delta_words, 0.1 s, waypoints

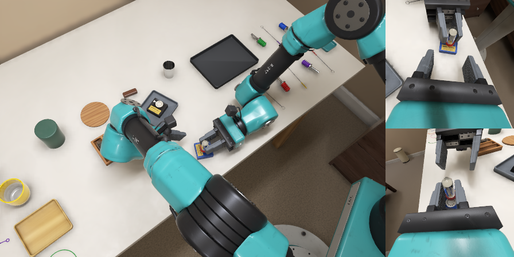R 85 828 357, -86 17 -48, -49 0 87, 23. L 13 812 340, 83 53 17, 21 -1 -98, 63. Camera 872, 5 90 44, 100 -5 0

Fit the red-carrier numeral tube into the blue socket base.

R down 1 tipaway 0 open 35 L near 4 tipaway 0
